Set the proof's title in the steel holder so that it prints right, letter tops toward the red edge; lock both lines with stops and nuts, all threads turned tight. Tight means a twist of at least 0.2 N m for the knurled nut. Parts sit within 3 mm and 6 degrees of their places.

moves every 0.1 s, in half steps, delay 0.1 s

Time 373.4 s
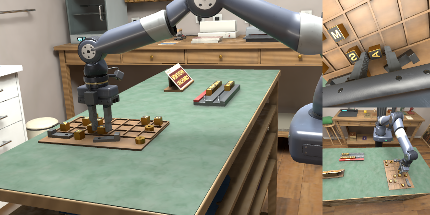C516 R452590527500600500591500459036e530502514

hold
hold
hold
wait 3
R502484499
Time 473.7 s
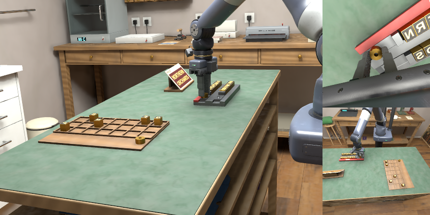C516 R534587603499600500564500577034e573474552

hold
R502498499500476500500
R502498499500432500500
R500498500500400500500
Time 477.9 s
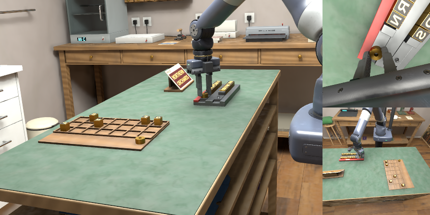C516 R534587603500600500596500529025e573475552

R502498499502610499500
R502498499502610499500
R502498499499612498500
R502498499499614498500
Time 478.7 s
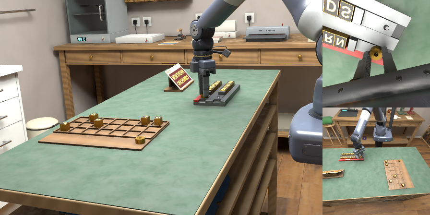C516 R534587603499600500520501402025e573474552

R504498499500612500500
R504498499500612500500
R504498499499612498500
R504498499499610498500
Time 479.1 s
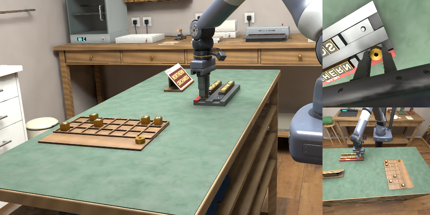C516 R534587603499600501441500420025e573474552

R502498499500612500500
R502498499500614500500
R502498499500612500500
R502498499500610500500
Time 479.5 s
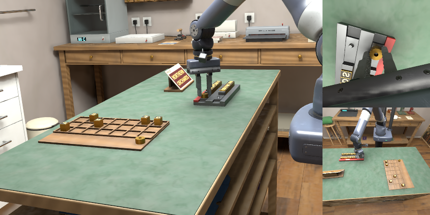C516 R534587603500600500400500501025e573475552

R501498497500610500500
R501498497499610498500
R501498497499612498500
R502498499499614498500
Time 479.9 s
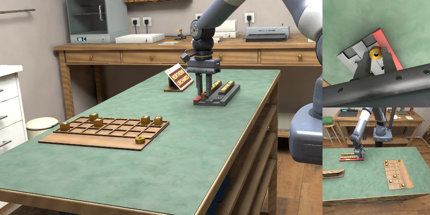C516 R534587603499600500425499566025e573475552

R502498499499612498500
R502498499499610498500
R502498499500612500500
R502498499500610500500
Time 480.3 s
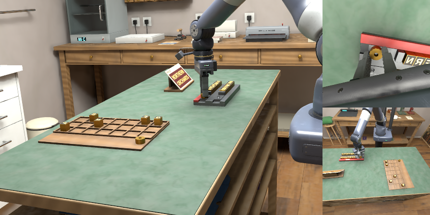C516 R534588603500600500500500600025e573475552

R502498499500602500500
R502498499500566500500
hold
hold
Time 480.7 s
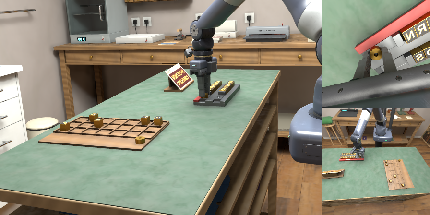C516 R534588603500600500564500577025e573474552

R502498499500500500500
hold
R502498499500500500510
R502498499500500500508
hold
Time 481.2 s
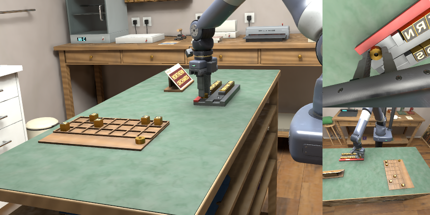C516 R534588603500600500565500576030e573474552

hold
R502500499500494500500
R502500499500458500500
R499498498500420500500
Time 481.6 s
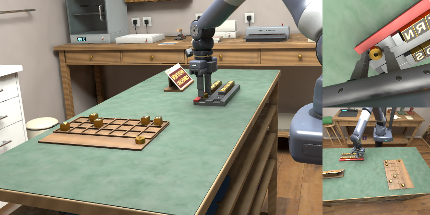C516 R534588603500600500560500580033e573474552

R499498498500404500500
R502498499500402500500
R502500499498400501500
R502500499498402501500
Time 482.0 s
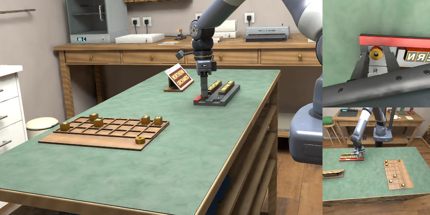C516 R534587603500600500493500600033e573475552

R502498499501400502500
R502498499501400502500
R502498499500400500500
R502500499500400500500
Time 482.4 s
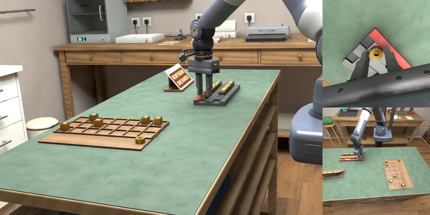C516 R534588603500600500427500568033e573475552

R499498498500398500500
R501498497500400500500
R502498499500400500500
R502498499499402503500
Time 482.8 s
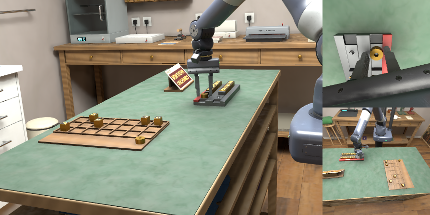C516 R534587603500600500400500490033e573475552

R502500499498400501500
R502500499500406500500
R499498498500440500500
hold
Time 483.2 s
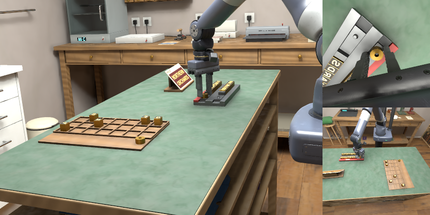C516 R534588603500600500423500436033e573475552

hold
R502500499500500500494
hold
R502498499500500500494
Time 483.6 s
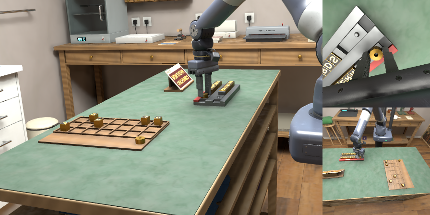C516 R534588603500600500426500433027e573475552

R502498499
R502498499501500502494
hold
R502498499500500500494
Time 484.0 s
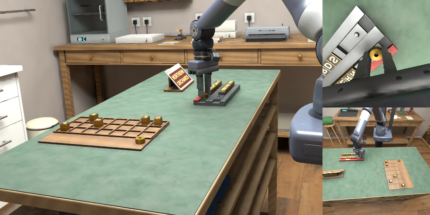C516 R534588603500600500426500433025e573475552

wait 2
R502498499500544500500
R502498499500590500500
R502498499500608500500
R502498499499608498500
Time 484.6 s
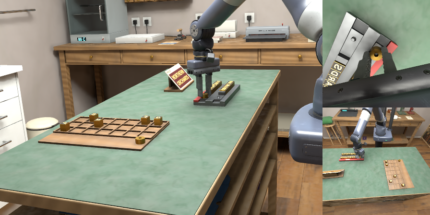C516 R534588603499600500405499470025e573475552

R502498499499606498500
R502498499502606499500
R502498499502604499500
R502498499499604498500
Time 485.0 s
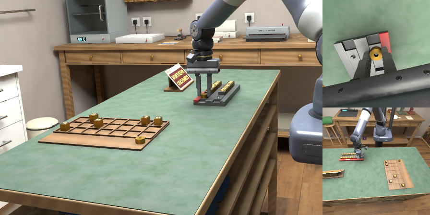C516 R534588603499600500407499538024e573475552

R502498499500578500500
R502498499500548500504
R502498499500538500500
R502498499500534500500
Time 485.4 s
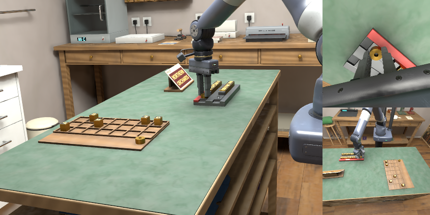C516 R534588603499600500444500583024e573475552

R502498499500534500500
R502498499500534500500
R502498499500534500500
R502498499499534498500
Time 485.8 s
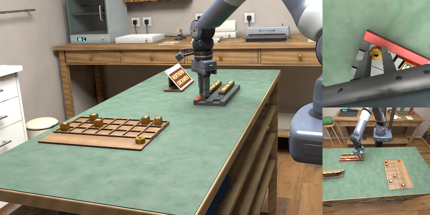C516 R534588603499600500467500594024e573475552

R502498499499526498500
R502498499501494502500
R502498499501486502500
hold
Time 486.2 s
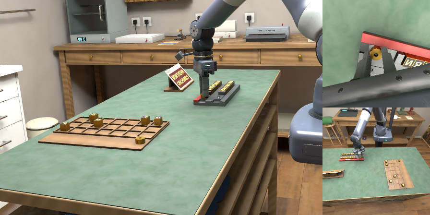C516 R534588603499600500479500598024e573475552

hold
hold
R502498499500506500500
R502498499500512500500
R500498500500512500500
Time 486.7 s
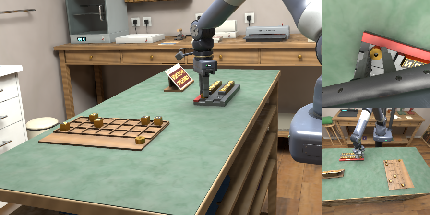C516 R534588603499600500478500598024e573475552

hold
hold
R500498500500504500513
hold
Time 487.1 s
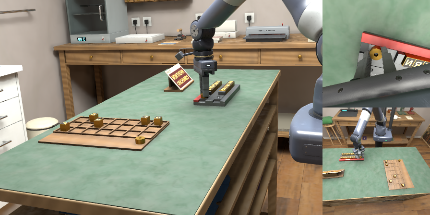C516 R534588603499600500482500598024e573475552

hold
R501500497
R501498497
R502486499
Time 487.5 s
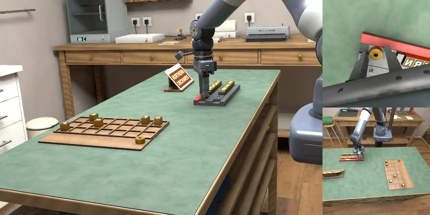C516 R534588603499600500483500599037e573475552

R501474497500498500500
R499468490500494500500
R490470478500486500500
R474480450500466500500
